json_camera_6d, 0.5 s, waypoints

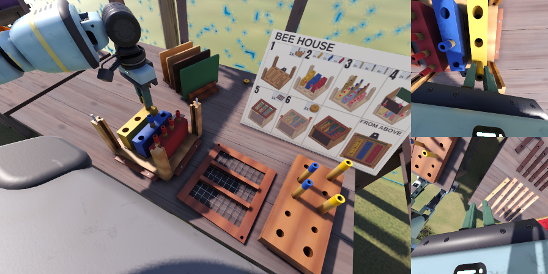R 471 91 159, 0 63 78, 96 -23 19, 14. L -182 -111 553, 0 63 78, -73 -53 43, 17. Base. Head 29 52. Camera 482, 0 -62 -78
{"right": {"position": [0.471, 0.091, 0.159], "rotation": [-0.294, -0.747, 0.597, 0.956, -0.227, 0.187], "gripper": 0.014}, "left": {"position": [-0.182, -0.111, 0.553], "rotation": [-0.686, 0.565, -0.459, -0.728, -0.535, 0.430], "gripper": 0.017}, "base": [0.000, 0.000, 0.000], "head": [0.500, 0.899]}

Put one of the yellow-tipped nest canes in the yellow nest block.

{"right": {"position": [0.471, 0.091, 0.158], "rotation": [-0.294, -0.747, 0.597, 0.956, -0.227, 0.187], "gripper": 0.014}, "left": {"position": [-0.183, -0.101, 0.566], "rotation": [-0.686, 0.565, -0.458, -0.728, -0.535, 0.429], "gripper": 0.000}, "base": [0.000, 0.000, 0.000], "head": [0.500, 0.899]}
